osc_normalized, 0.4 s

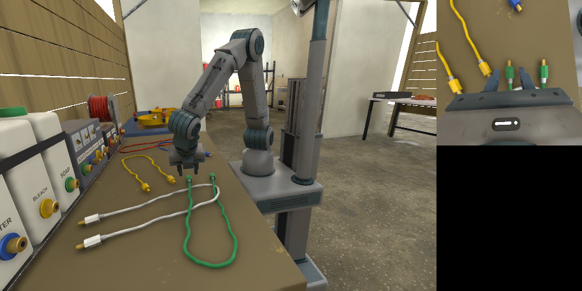R 389 155 45, -1 -51 -86, -100 1 1, 42. Base. Camera 410 800 350, -19 -93 -32, -98 21 -3

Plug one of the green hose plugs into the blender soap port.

[0.000, -0.002, -0.153, 0.014, 0.002, -0.020, 0.23, 0.000, 0.000, 0.000]
